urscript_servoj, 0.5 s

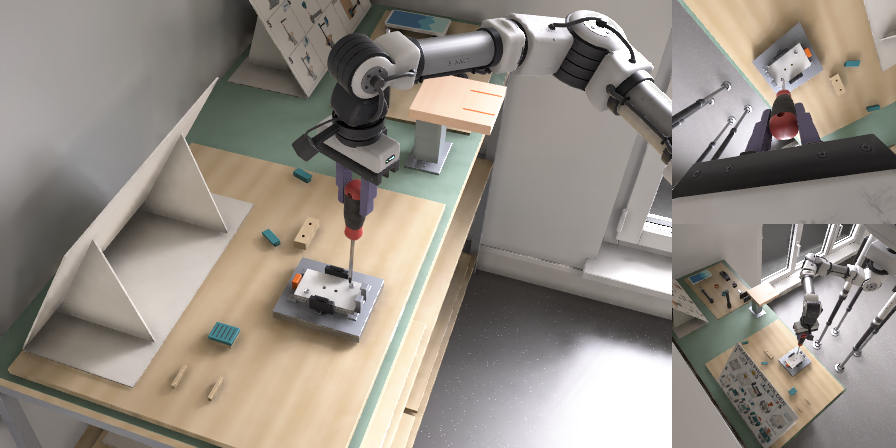R joints 47 100 -79 94 -79 99 -18, 766 15 1073, 1 1 -100, 93 -38 1, 31. Torso joints 679. Base. Camera 500 813 1841, 25 -67 -70, -94 -34 0
servoj([0.8143, 1.7472, -1.3836, 1.6459, -1.3836, 1.7288, -0.3190])
rq_move(184)
set_torso([0.679])
set_base([0.000, 0.000, 0.0000])

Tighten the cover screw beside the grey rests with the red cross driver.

servoj([0.7942, 1.7340, -1.3783, 1.6181, -1.3994, 1.7442, -1.5316])
rq_move(205)
set_base([0.000, 0.000, 0.0003])
